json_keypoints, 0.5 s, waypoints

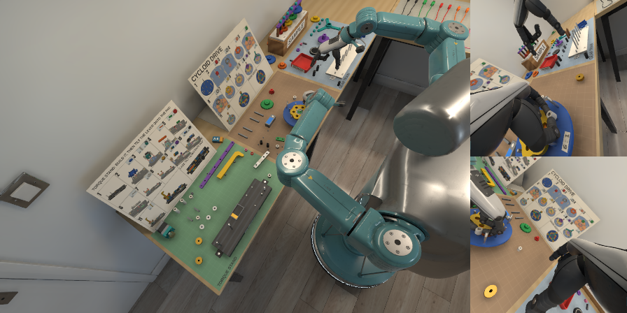R 513 -399 144, 0 0 -100, 95 30 0, 62, tips 15 -6 124, 15 99 125, 6 44 74. L 483 -217 58, -1 -6 -100, -71 71 -4, 2, tips 18 -33 107, 18 -57 108, 6 -44 68. Base. Camera 286 461 916, 36 -33 -87, -82 -55 -13
{"right": {"points": [513.6, -399.3, 263.5, 474.1, -411.4, 143.6, 552.7, -387.0, 143.4], "thumb": [14.6, -6.2, 124.2], "index": [14.6, 98.6, 125.4], "middle": [6.3, 43.7, 74.0]}, "left": {"points": [483.9, -209.1, 178.0, 475.1, -208.9, 57.8, 490.9, -224.7, 58.7], "thumb": [18.4, -33.4, 106.6], "index": [18.3, -57.5, 108.5], "middle": [6.4, -44.0, 67.6]}, "base": [0.0, 0.0, 0.000]}

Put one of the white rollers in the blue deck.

{"right": {"points": [513.6, -399.3, 263.6, 474.1, -411.4, 143.6, 552.5, -387.1, 143.5], "thumb": [14.7, -5.2, 124.2], "index": [14.7, 97.8, 125.4], "middle": [6.3, 43.8, 73.9]}, "left": {"points": [483.7, -209.1, 174.9, 475.5, -209.8, 54.8, 489.9, -224.2, 55.6], "thumb": [18.6, -34.9, 106.1], "index": [19.1, -54.1, 106.5], "middle": [6.4, -44.2, 67.4]}, "base": [0.0, 0.1, 0.000]}
